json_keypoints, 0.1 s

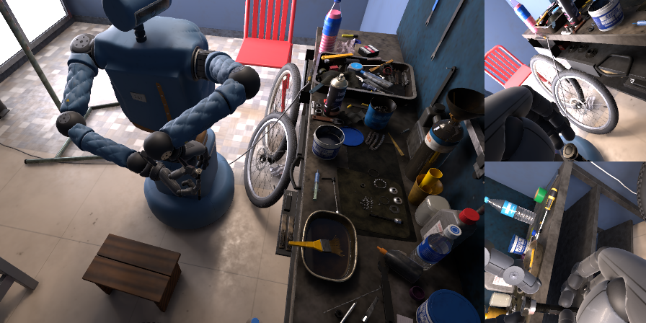R 504 311 85, -42 90 4, 81 40 -44, 0, tips 17 36 107, 24 52 109, 6 45 63, -14 43 56. L 507 308 140, 0 -1 -100, 94 -34 0, 23, tips 17 -27 123, 25 -67 124, 6 -67 124, -13 -41 66. Camera 1057 563 876, -63 -13 -76, -20 98 0
{"right": {"points": [555.2, 202.8, 80.5, 496.2, 307.4, 89.2, 512.4, 315.3, 80.5], "thumb": [17.2, 36.3, 107.2], "index": [24.4, 52.3, 108.5], "middle": [5.6, 45.0, 63.4], "ring": [-13.6, 43.0, 56.4]}, "left": {"points": [506.7, 308.8, 260.0, 527.1, 300.8, 140.1, 486.4, 315.3, 140.0], "thumb": [16.9, -27.0, 123.2], "index": [25.3, -66.7, 124.4], "middle": [5.6, -66.6, 124.3], "ring": [-13.2, -40.8, 66.2]}}

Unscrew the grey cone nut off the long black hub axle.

{"right": {"points": [555.4, 202.5, 80.6, 496.4, 307.1, 89.3, 512.6, 315.0, 80.6], "thumb": [22.3, 50.7, 101.8], "index": [23.4, 33.3, 89.6], "ring": [-13.5, 43.1, 56.4]}, "left": {"points": [507.2, 307.5, 259.4, 525.8, 300.3, 139.5, 489.2, 313.3, 139.3], "thumb": [16.9, -31.0, 123.2], "index": [25.3, -62.7, 124.4], "middle": [5.6, -61.6, 124.3], "ring": [-13.4, -40.6, 65.6]}}
